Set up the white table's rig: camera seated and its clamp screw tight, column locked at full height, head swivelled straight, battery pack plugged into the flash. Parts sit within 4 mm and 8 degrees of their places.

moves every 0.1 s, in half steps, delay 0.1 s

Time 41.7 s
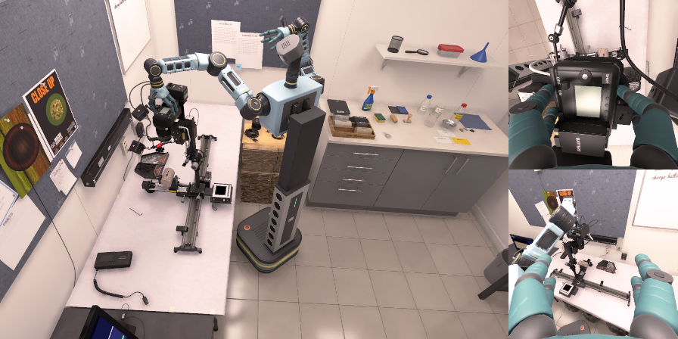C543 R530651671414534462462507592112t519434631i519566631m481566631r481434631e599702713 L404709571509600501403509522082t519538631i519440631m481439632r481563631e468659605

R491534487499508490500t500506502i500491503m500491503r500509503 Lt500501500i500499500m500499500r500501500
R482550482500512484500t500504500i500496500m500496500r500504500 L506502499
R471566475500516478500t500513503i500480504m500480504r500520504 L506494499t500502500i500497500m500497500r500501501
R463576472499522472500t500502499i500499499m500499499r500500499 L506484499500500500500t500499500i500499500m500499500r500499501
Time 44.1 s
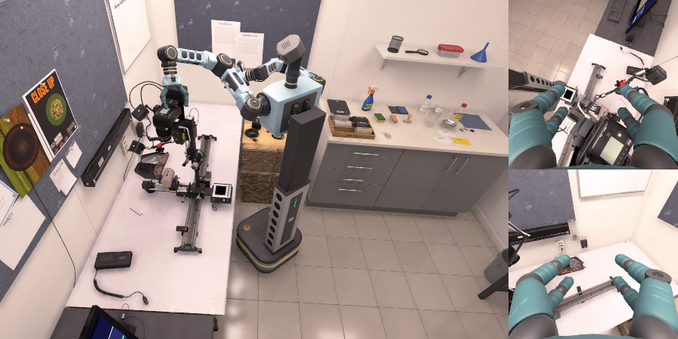C543 R477704649416544533536500593063t519460631i519539631m481539631r481461631e561693696 L428686549520586453408501462072t519542631i519454631m481456631r481545631e473667618

L540504506497482494500t500497500i500504500m500504500r500495500
L528502503498488496500t500497500i500504500m500504500r500496500
R504498498500500500500 L518500502i500504500m500504500r500497500
L510500499500496498500t500497500m500503500r500496500
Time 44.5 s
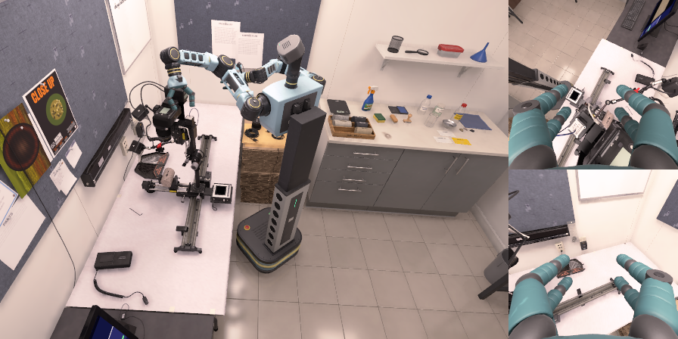C543 R477704649416542534537500593063t519460631i519540631m481540631r481460631e560693696 L434687550528584454412503453064t519539631i519459631m481460631r481540631e474669620

Lt500490499i500513499m500514499r500486499
Lt500500499i500502500m500501500r500499500
Lt500503500r500502500
hold
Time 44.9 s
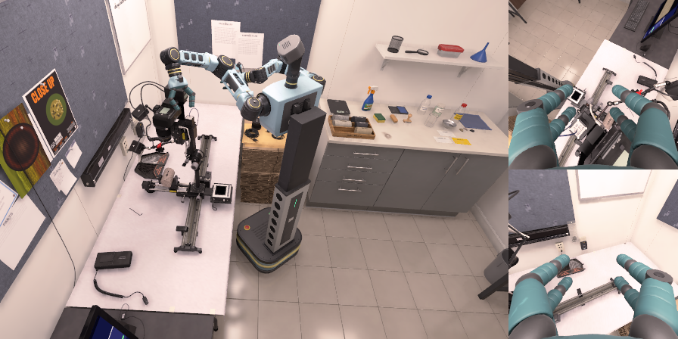C543 R477704649416543533537500593063t519460631i519540631m481540631r481460631e560693696 L434687550529584454412504452053t519534631i519465631m481466631r481533631e474669620

hold
Lr500502500
R506498501 L500500498
hold
hold
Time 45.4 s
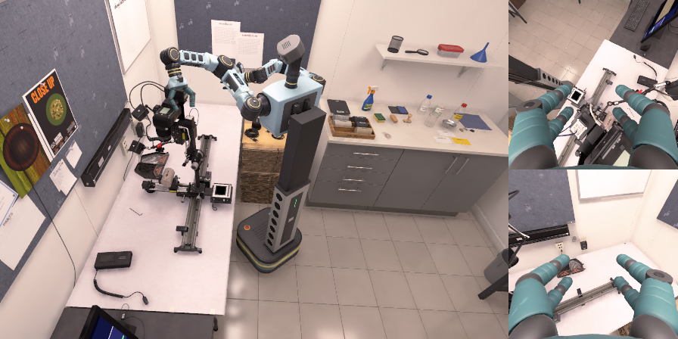C543 R477704649416543533537500593063t519460631i519540631m481540631r481460631e560693696 L434687550529584454412504452060t519538631i519462631m481462631r481538631e473669619

hold
hold
B499501500
B493505502
